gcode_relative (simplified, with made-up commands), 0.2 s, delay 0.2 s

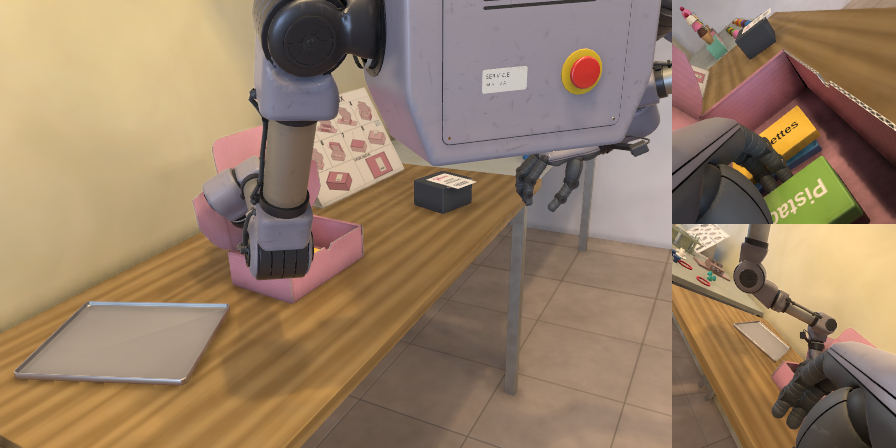R 290 -240 982, 6 34 -94, 16 93 34, 34, tips 15 22 125, 23 71 126, 5 71 125, -13 72 122, -33 72 109. L 534 237 819, 0 0 -100, -65 76 0, 58, tips 15 -9 124, 24 -82 125, 5 -83 126, -12 -43 57, -28 -40 52. Base. Camera -679 341 1387, 91 -18 -37, -22 -97 -6

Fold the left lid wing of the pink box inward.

T1 G91 G1 X0.0 Y0.0 Z0.0 A0.0 B0.0 C0.0 S34.6
T2 G91 G1 X0.0 Y0.0 Z0.0 A0.0 B0.0 C0.0 S66.3
T2 M100 (ring) 0.2 -0.5 1.6
T2 M100 (little) 0.2 0.8 2.3
